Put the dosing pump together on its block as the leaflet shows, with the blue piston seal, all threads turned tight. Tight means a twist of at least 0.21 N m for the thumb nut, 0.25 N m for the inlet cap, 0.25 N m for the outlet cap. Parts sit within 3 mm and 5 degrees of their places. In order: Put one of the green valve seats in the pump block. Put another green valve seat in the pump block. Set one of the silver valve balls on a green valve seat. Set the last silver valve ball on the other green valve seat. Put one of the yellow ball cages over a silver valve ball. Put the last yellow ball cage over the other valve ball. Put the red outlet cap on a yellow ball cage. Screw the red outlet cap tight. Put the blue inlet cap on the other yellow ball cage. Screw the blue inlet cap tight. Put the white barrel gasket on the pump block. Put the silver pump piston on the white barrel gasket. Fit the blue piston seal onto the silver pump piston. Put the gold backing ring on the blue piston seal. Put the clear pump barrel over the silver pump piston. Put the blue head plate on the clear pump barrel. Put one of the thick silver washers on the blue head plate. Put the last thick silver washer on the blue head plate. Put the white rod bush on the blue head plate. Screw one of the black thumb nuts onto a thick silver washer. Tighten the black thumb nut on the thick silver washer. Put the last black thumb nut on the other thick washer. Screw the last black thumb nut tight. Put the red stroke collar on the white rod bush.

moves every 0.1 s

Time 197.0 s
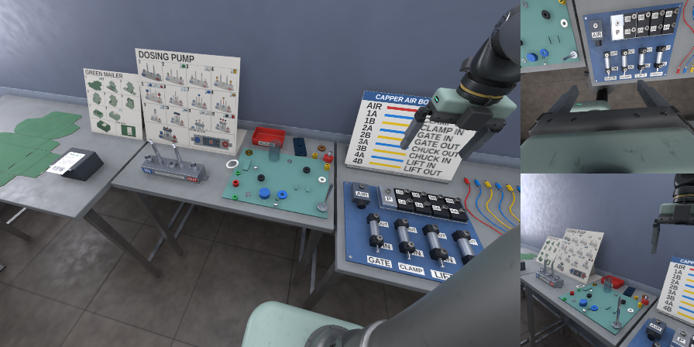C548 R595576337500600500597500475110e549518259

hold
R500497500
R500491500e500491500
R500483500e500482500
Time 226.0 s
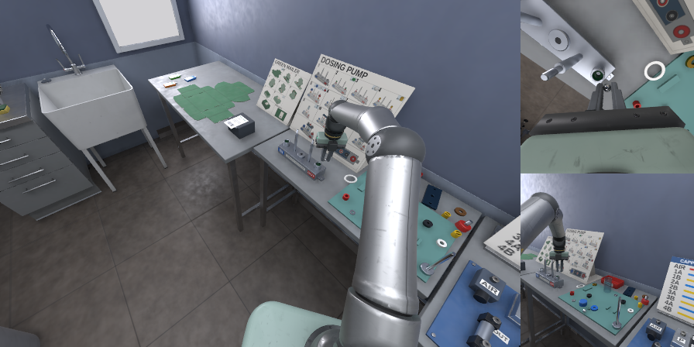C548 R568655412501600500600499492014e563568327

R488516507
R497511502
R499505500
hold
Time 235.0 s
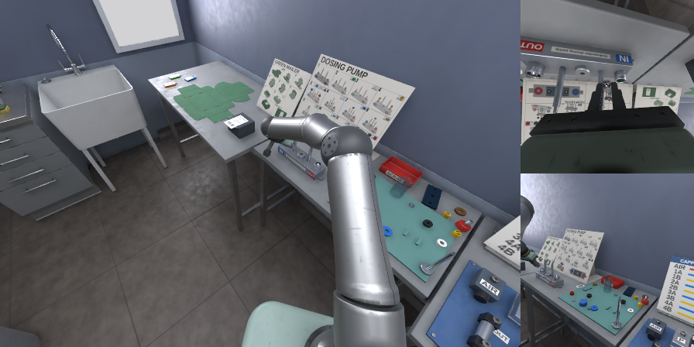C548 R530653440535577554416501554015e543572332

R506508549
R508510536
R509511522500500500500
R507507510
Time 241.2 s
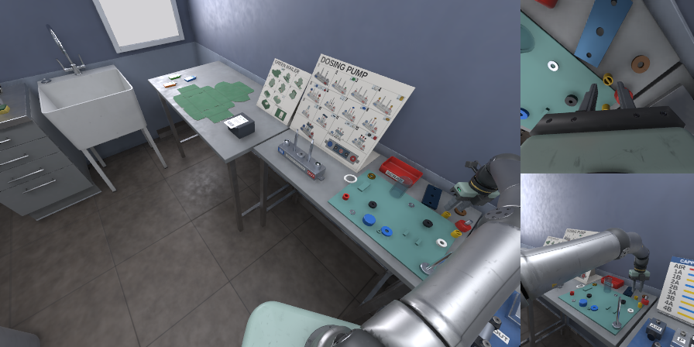C548 R682669357499600500600501493036e620590294

R503514498
R501505500
hold
hold
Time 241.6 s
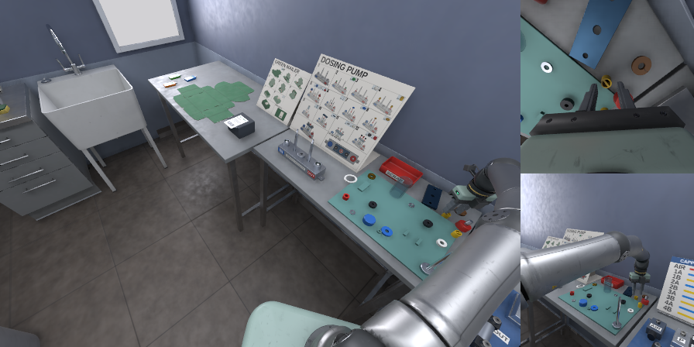C548 R682671357500600500600500493036e620592295

hold
R499506500
R499511500
R499512500
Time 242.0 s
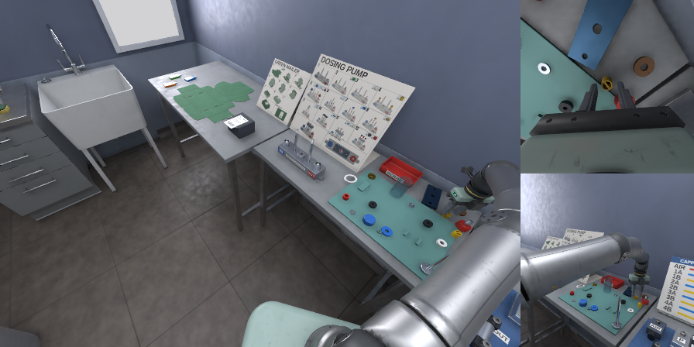C548 R682675357500600500600500494036e620593295

R500509501
R500506500
R500503500
hold
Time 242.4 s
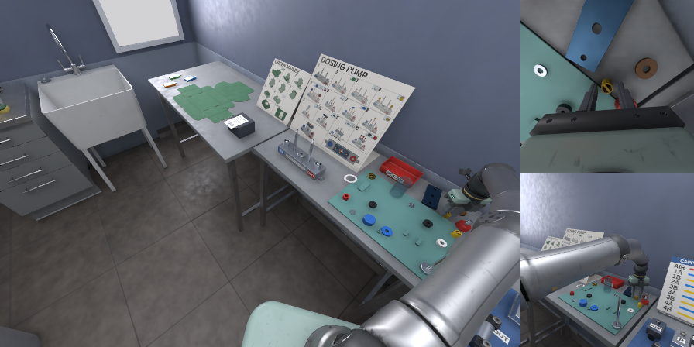C548 R682677357500600500600500494036e621595295

R500501500500500500481
hold
hold
hold
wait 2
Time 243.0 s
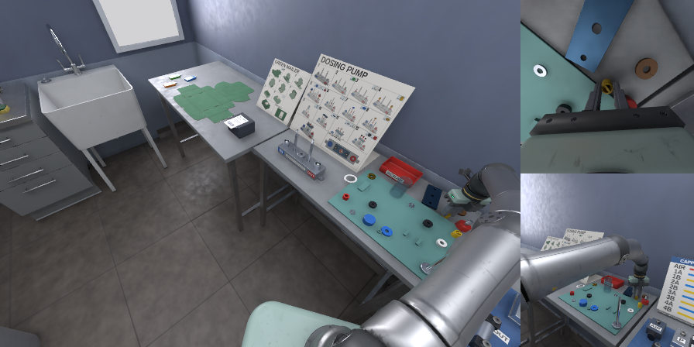C548 R682677357500600500600500494021e621595295

R500493500
R498484500
R490475497
R480470496
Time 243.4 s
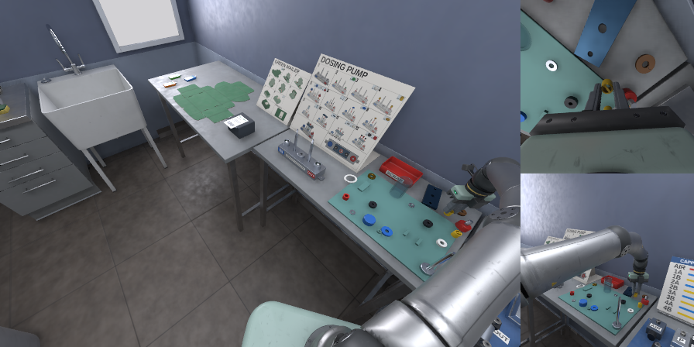C548 R679669356500600500600500494021e620588293

R465470500
R454473507
R449478513
R448482518e481470502
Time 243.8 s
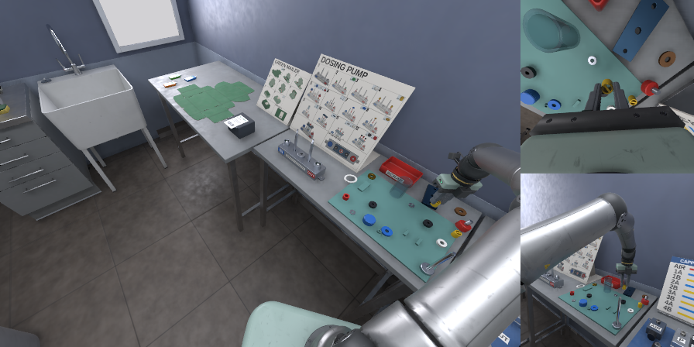C548 R662659359500600500600500493021e613568290

R448486522e481477506
R448488523499499500500e479481510
R448490525e479485512
R449491526500499500500
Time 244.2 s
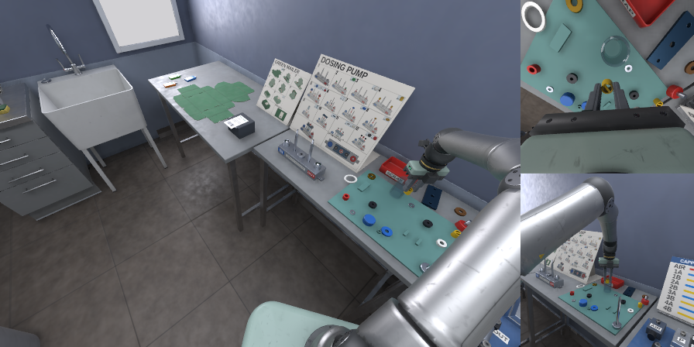C548 R636653371501600500600499494021e604559294

R450492527
R450494527
R450495528500499501500
R450496529
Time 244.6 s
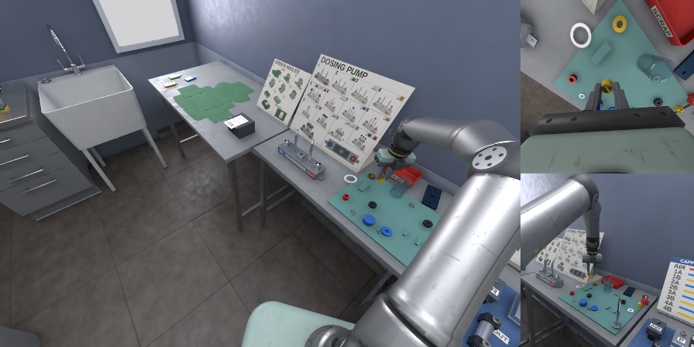C548 R613650384500600500600500496021e594556302

R451497529
R450498530e480506520
R451499530e480509521
R451500530500499500500e478511523
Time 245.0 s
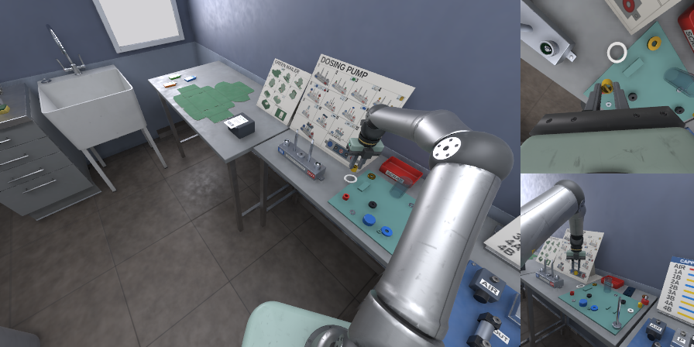C548 R591649397500600500600500496021e585558311

R451502531
R452504531
R454507530
R458510527501499500500
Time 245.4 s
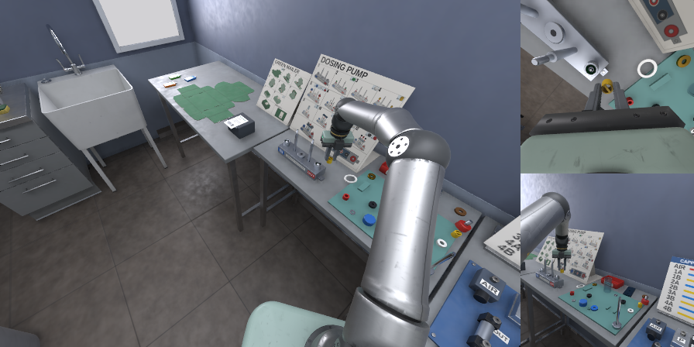C548 R572651409500600499600500496021e573566323

R470514519
R484516511
R495511505
R499505501
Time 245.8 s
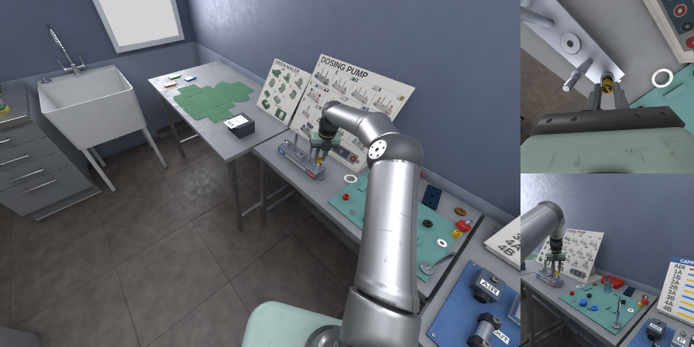C548 R563657415500600500600500497021e568572328

hold
hold
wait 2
R500502500
R500505500
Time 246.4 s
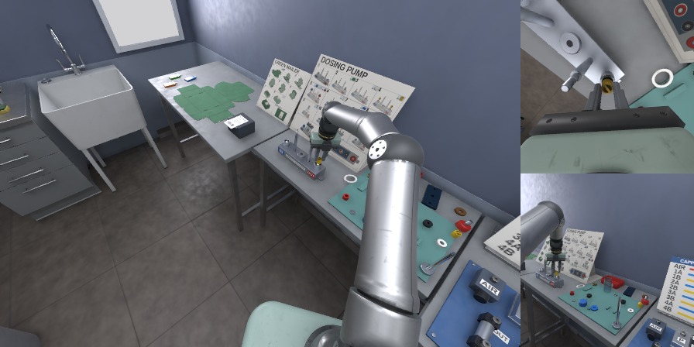C548 R563657415500600500600500497021e568572328

R500506500
R500505500
R500504500
R500503500
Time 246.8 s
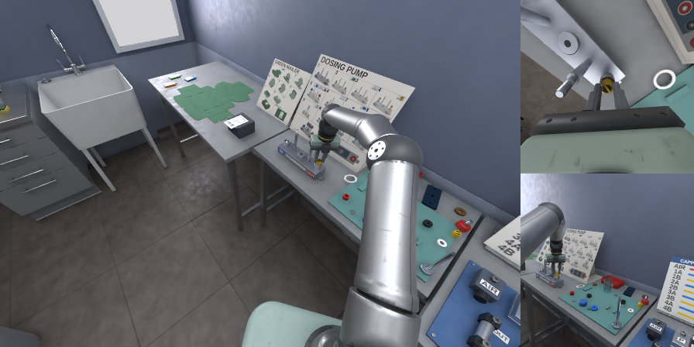C548 R563660415500600500600500497021e568573329

hold
hold
hold
R500504500
R500507500
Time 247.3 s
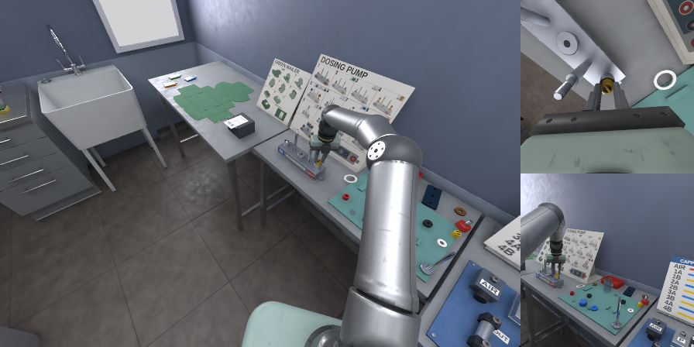C548 R564661415500600500600500497021e568574329

R500506500
R500503500500500500510
R500502500500500500507
hold
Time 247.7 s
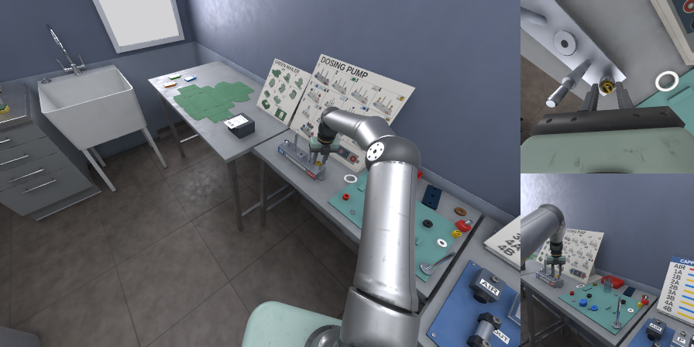C548 R564663415500600500600500497028e568575329

hold
hold
hold
R500492500
R501484499
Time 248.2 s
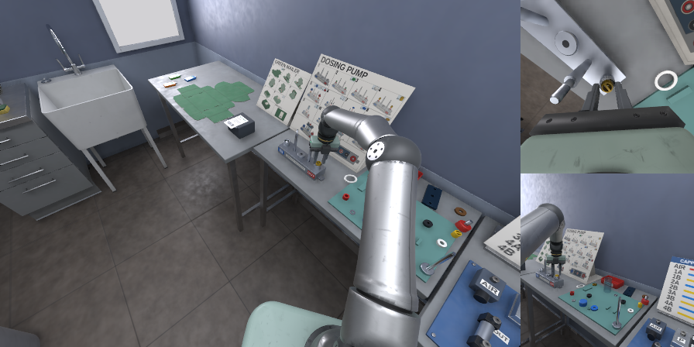C548 R564660415500600500600500497028e568574329

R509480493499500500500
R519481487498500500500
R532485478496499500500e520486485
R542490470494497500508e526488483
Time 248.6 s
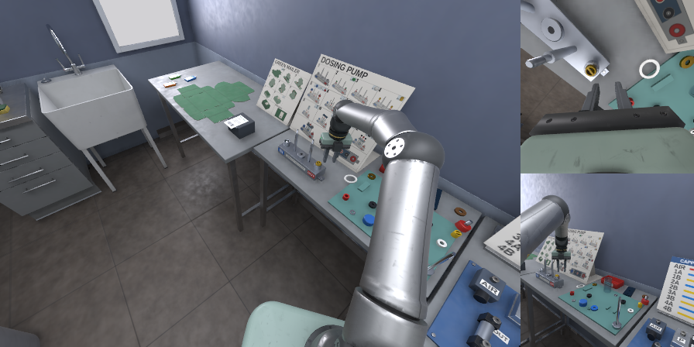C548 R574653407500600496600500499028e573568324

R548495467493497500500
R548497466492497500500
R549499466491496500500
R550500466490496499500
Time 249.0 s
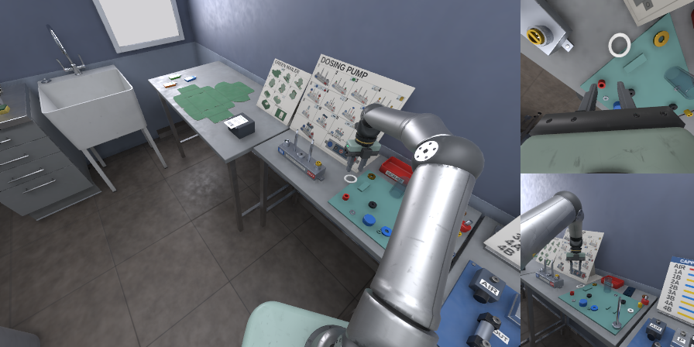C548 R596652392501599484600500504036e583565317

R549501466490496499500
R548501467490496499500
R549502467490496499500e519509493
R549503466489495499500e519511493
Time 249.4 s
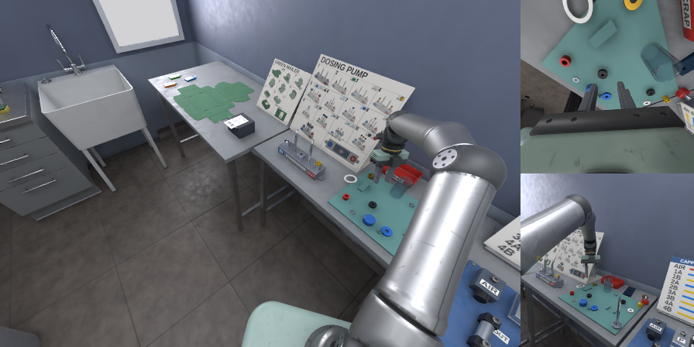C548 R618653377503595469599500511036e591567313

R549504466489495499500
R549504467490496498500
R549506467490496498500
R550506466490496498500
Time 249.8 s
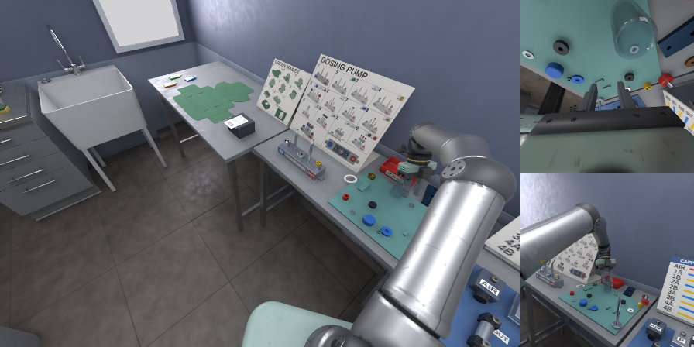C548 R640655361508589454598501518036e598573311

R548507466490496497500
R548507466491496497500
R548509467491496498500
R548511467492496498500e518523494
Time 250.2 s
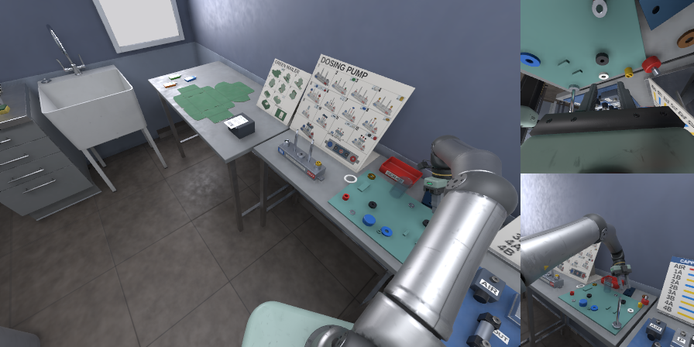C548 R662659346513581443597500523036e605580309

R546513468493497498500
R542515471494497498500
R529518480
R516519489
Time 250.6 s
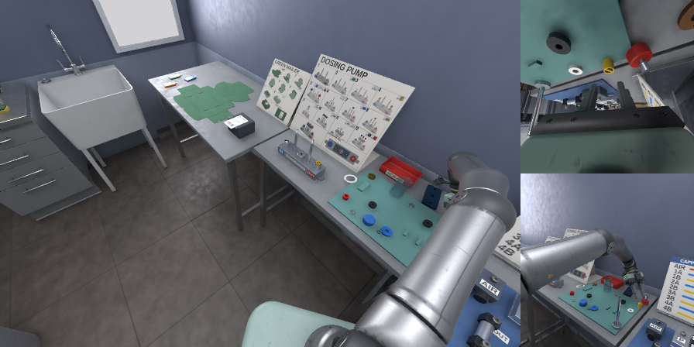C548 R677666335516577438596501526036e611591307

R507512496
R502505499
hold
hold
hold
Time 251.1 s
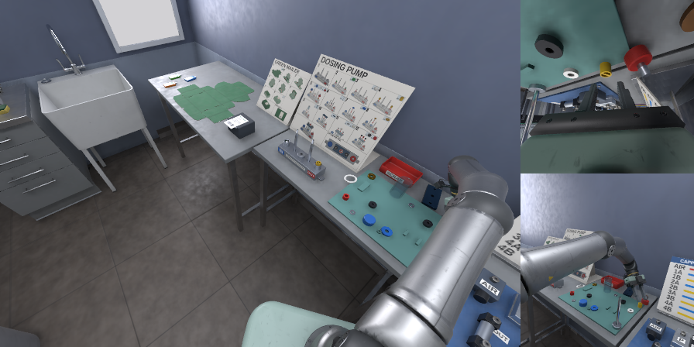C548 R678668334517577438596500527036e612593306

R499506501
R499511501
R500512500
R500509500
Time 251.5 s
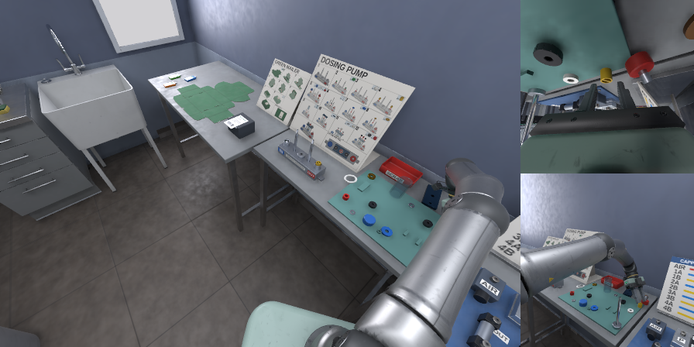C548 R678672334517577438596500527036e612595307

R500506500
R500503500
R500501500
R500501500500500500480
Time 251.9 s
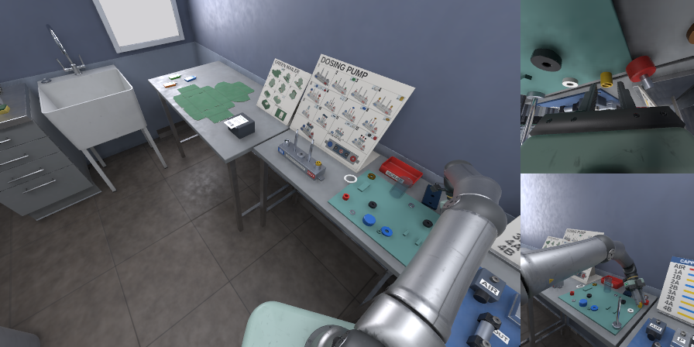C548 R678673334517577438596500527036e612597307

hold
hold
hold
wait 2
R500493500
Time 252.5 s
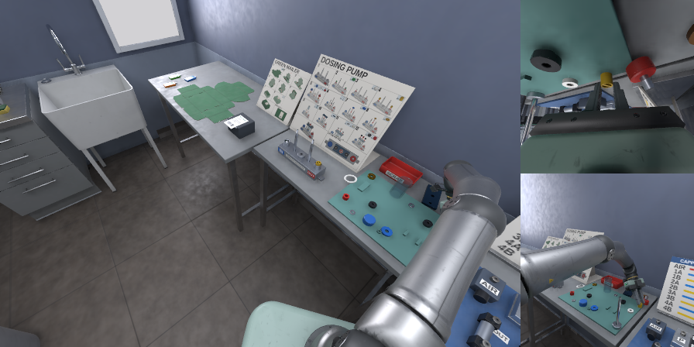C548 R678673334517577438596500527021e612597307

R498486501
R487482507500498500500
R475482514500494500500
R464483520500490500500
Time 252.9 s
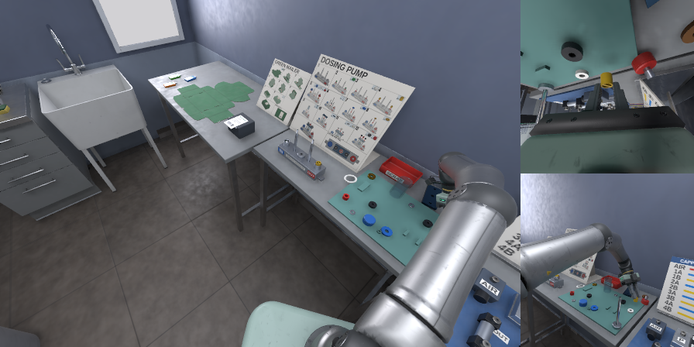C548 R670666339521577440594500533021e609587307

R457487524500487500500e480464504
R454490527500484500500e479468505
R454491527500483500500
R454491527500482500500
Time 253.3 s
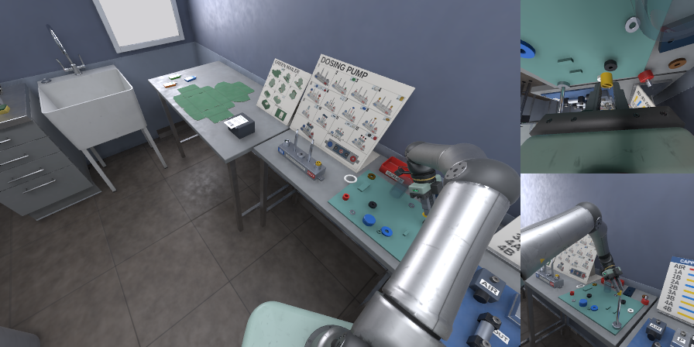C548 R650661351536577447583500555021e599572310

R453492527500481500500
R454493527500481500500
R454493528500480501500e478484506
R453493529500479501500e478486505
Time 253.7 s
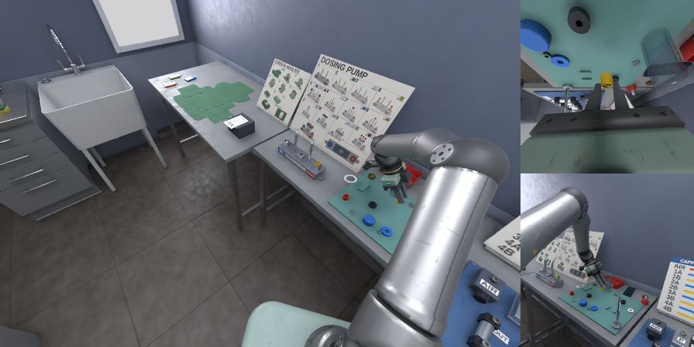C548 R629658363550577460562500578021e588563313

R454494529500478500500e477488506
R453495530500478500500e477489506
R453494530500477500500e477490505
R453495530500477500500e478492505
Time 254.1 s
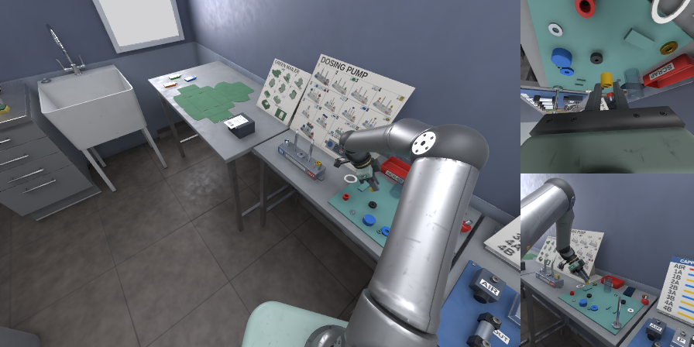C548 R611655375560577477536500593021e577557315

R453495530500477500500e479493505
R453495531500476500500e480495505
R452495531500476500500e481497505
R452495532500476500500
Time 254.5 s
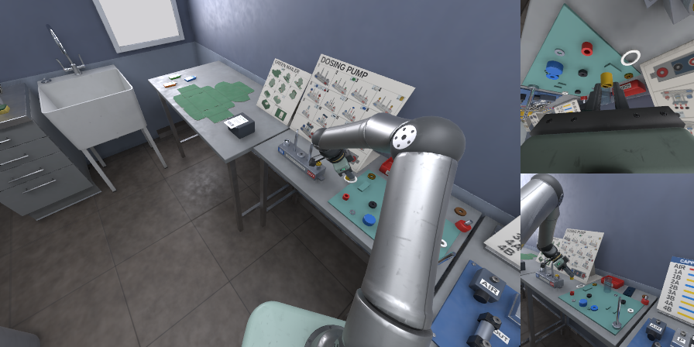C548 R590653389564576500500500600021e568555317

R452496533500477500500
R453496532500477500500
R452496533501477501500
R452496534501478501500e488506508
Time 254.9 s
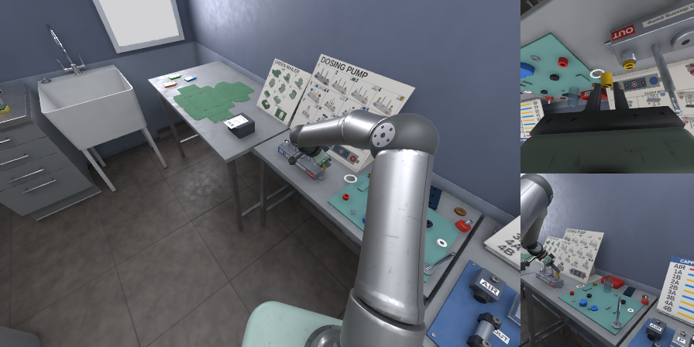C548 R565651406559577526460500592021e560556320

R453497534500479500500e488510510
R454498534500479500500e486511511
R453497535501479500500e486513511
R455498537501481500500
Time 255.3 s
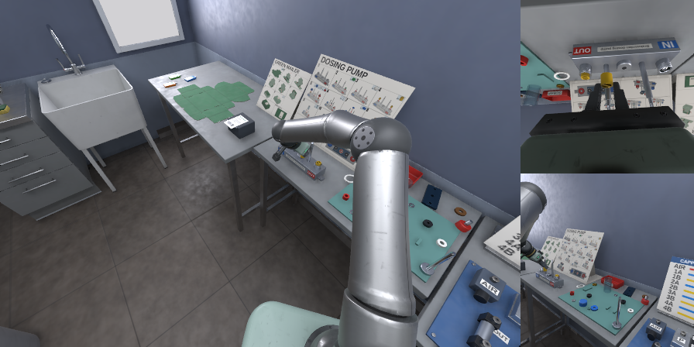C548 R544650421548577543434500575021e554561325

R456498538500482500500
R457499540500483500500
R461500542501485500500
R472502542501491500500
